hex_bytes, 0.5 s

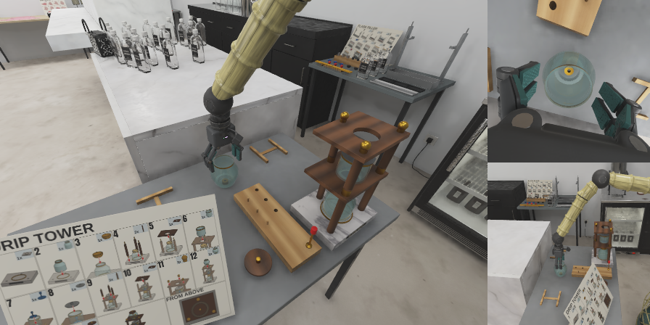R -74 508 623, 0 100 1, -83 1 -56, 98. Camera 1382, 0 64 77, 100 0 0

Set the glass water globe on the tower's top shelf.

7FF80080180080080072D
